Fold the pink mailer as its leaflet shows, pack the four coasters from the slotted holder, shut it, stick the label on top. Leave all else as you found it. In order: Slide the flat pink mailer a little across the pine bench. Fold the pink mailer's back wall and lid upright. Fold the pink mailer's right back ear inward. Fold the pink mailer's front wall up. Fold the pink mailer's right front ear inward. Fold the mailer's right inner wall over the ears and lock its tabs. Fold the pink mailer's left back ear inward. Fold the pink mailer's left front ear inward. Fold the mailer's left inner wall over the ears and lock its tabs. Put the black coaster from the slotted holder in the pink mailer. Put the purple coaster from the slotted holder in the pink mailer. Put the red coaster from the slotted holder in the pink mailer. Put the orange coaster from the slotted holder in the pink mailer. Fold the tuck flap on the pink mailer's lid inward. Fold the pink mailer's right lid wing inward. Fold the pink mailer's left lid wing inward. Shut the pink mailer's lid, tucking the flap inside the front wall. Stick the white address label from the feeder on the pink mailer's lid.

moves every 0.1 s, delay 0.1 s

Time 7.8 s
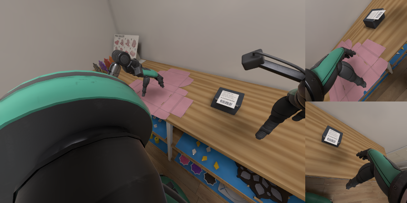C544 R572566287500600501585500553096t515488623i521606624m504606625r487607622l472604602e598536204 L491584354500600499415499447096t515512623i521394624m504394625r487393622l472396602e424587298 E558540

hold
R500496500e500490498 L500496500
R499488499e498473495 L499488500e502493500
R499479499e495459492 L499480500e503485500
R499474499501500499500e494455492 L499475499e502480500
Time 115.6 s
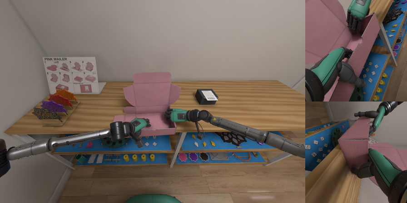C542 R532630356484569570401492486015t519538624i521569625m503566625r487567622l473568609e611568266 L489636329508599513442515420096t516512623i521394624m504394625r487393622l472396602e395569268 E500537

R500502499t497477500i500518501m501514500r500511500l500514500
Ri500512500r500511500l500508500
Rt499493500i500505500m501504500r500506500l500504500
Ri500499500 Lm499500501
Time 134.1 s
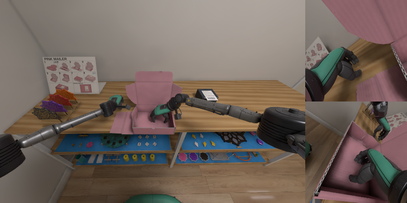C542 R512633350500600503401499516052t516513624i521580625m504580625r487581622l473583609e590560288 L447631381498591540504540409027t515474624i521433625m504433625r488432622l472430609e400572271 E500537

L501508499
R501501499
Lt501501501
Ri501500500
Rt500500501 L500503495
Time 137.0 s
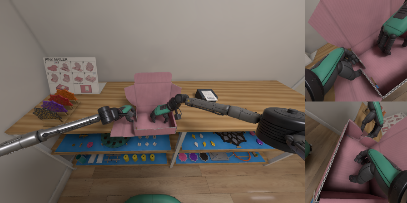C542 R512633350500600503401499516052t515512625i521579626m504580625r487581622l473583609e589561289 L473627350526596513488516402026t515474624i521433625m504433625r488432622l472430609e392567267 E500537

L475494501497501500500e486482493
Rt499504500i500504500 L471492501497501500500
L484496501
hold
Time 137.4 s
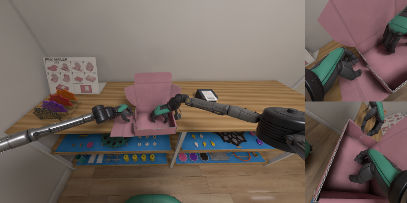C542 R512633350500600503401500516053t515513625i521580625m504580625r487581622l473583609e589561289 L465624349526596511487514402026t515474624i521433625m504433625r487432622l472430609e388562264 E500537

hold
Rt499504499
L500501502499500500500
hold
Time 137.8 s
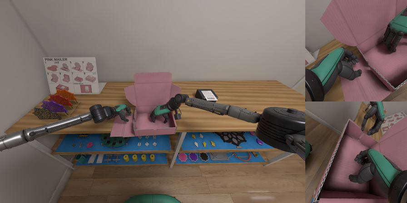C542 R512633350500600503401500516053t516513624i521581625m504580625r487581622l473583609e589561289 L465624349526596510487514402026t515474624i521433625m504433625r488432622l472430609e387562264 E500537

Le501508497
Rt498505500i500503501 Le503517493
Le504521490
L500501502e506521490
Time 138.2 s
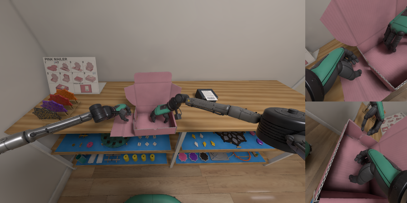C542 R512633350499600503401499516053t515513624i521581625m504580625r487581622l473583609e589561289 L465624349527596510487514402026t515474624i521433625m504433625r487432622l472430609e388567261 E500537

L500502502500500501500e507522490
Le509523490
Le510523489
Le512524489
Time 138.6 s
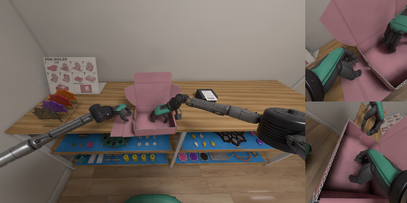C542 R512633350499600503401499516053t515513624i521580626m504580625r487581622l473583609e589561289 L465624349526596510487514402026t515474624i521433625m504433625r487432622l472430609e392577257 E500537

Rt498506500 L501502501e513524489
Ri501503500 L501502501e509516493
Rt498506501 L500501502e504506497
hold
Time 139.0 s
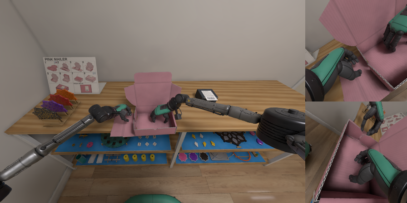C542 R512633350499600503401499516053t515513624i521580626m504580625r487581622l473583609e589561289 L465624349526596510487514402026t515474624i521433625m504433625r487432622l472430609e396583254 E500537

hold
Rt497506500
L498498499t500504500i500496500m500496500r500496500l500497500
L488485489502500500500t500509500i500491500m500491500r500490500l500491500
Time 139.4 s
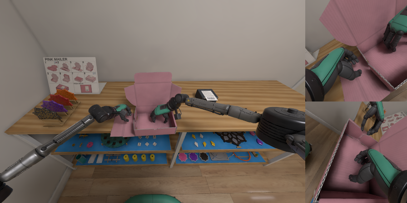C542 R512633350500600503401500517052t516513625i521581625m504580625r487581622l473583609e589560289 L465624349526596510487514402027t515474624i521433625m504432625r487432622l472430609e395583253 E500537

L480475479505500501500t500512500i500488500m500488500r500489500l501490500
L485479477511501503500r500491500l501492500
Rt496506499i500502500 L495488481516501504500l500495500
L501492484518501504500
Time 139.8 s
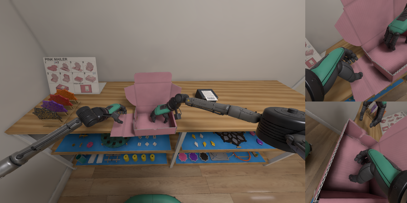C542 R512633351500600503401500517052t516513625i521581625m504580625r487581622l473583609e589560289 L458616341523595522486526404050t515485624i521421625m504421625r487421622l473419609e387577242 E500537

L502493485518501504500
Ri500502501 L502493484518501504500
L501494484518502503500
L499498485518504501500
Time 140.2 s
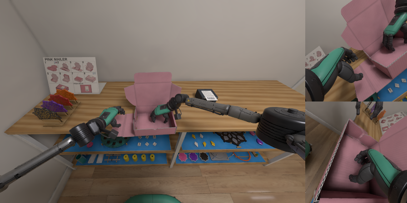C542 R512633350500600503401500517053t515513624i521581625m504580625r487581622l473583609e589560289 L458612336518588544484547413051t515486624i521420625m504420625r487420622l472417609e385578232 E500537

Ri500501501 L497504485517506498500
L493511486514510494500
L489516488510513492500
L487519488509514491500
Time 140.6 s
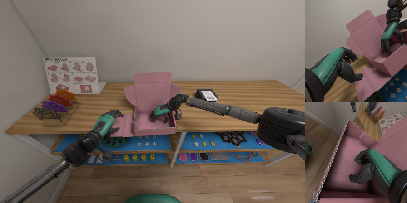C542 R512633350499600503401499516052t515513624i521580626m504580625r487581622l473583609e589561289 L457611330525574563479567429051t515486624i521420625m504420625r487420622l472417609e390583214 E500537

Rt496506500i500502500 L487520488508514490500
L487520489508514490500
L487519490508514490500
L488523492508513490500
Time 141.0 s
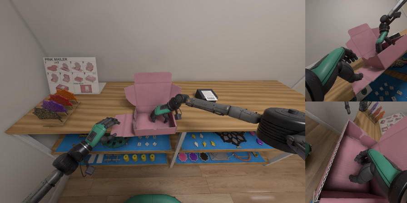C542 R512633350499600503401499517052t515513625i521580626m504580625r487581622l473583609e589561289 L451619323550558564475580446051t515486624i521420625m504420625r487420622l472417609e405592202 E500537

Rt496506499 L489530496508512490500
Ri500502499 L492538507505508494500
L496540518
L498527528500501500500e511514534
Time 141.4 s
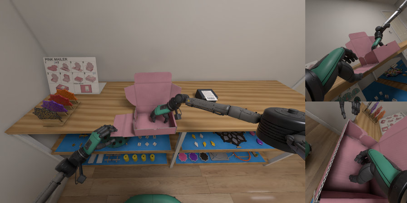C542 R512633350500600503401499517053t515513624i521581625m504580625r487581622l473583609e589561289 L448632323564546561478588458051t515486624i521420625m504420625r487420622l472417609e411600213 E500537

Ri501501500 L497508531
Rt497507500i501501501 L498486521499500500500
Rm499500501 L498470509
L501463503499500499500
